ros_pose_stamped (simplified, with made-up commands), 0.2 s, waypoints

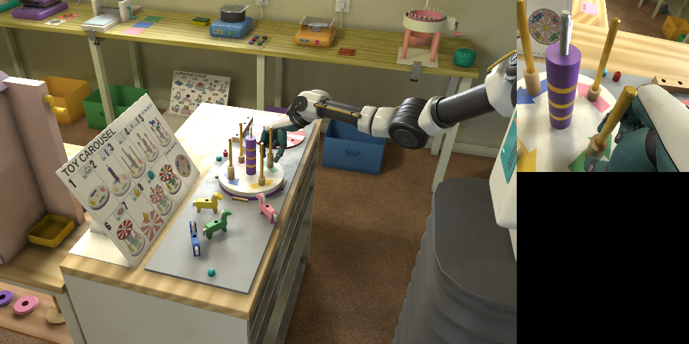R 577 -471 875, 11 35 -93, 94 -34 -2, 17, tips 15 24 124, 15 69 126, 7 44 71, -10 41 65, -21 40 58. Base. Camera 269 665 1652, 24 -78 -58, -96 -29 0
pose: {position: {x: 0.5775, y: -0.4708, z: 0.8748}, orientation: {x: -0.806, y: -0.561, z: -0.148, w: 0.116}}
gripper: {position: 0.0174}
thumb: {thumb_x: 0.0153, thumb_y: 0.0239, thumb_z: 0.1242}
index: {index_x: 0.0153, index_y: 0.0689, index_z: 0.1259}
middle: {middle_x: 0.0066, middle_y: 0.0438, middle_z: 0.0715}
ring: {ring_x: -0.0098, ring_y: 0.0408, ring_z: 0.0647}
little: {little_x: -0.0213, little_y: 0.0395, little_z: 0.0583}
base: {forward: 0.0000, left: 0.0000, turn_left: 0.000}

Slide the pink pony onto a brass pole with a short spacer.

pose: {position: {x: 0.5772, y: -0.4705, z: 0.8855}, orientation: {x: -0.806, y: -0.561, z: -0.147, w: 0.116}}
gripper: {position: 0.0168}
thumb: {thumb_x: 0.0152, thumb_y: 0.0245, thumb_z: 0.1247}
index: {index_x: 0.0154, index_y: 0.0686, index_z: 0.1259}
middle: {middle_x: 0.0066, middle_y: 0.0438, middle_z: 0.0734}
ring: {ring_x: -0.0098, ring_y: 0.0398, ring_z: 0.0657}
little: {little_x: -0.0210, little_y: 0.0396, little_z: 0.0582}
base: {forward: 0.0000, left: -0.0002, turn_left: 0.000}
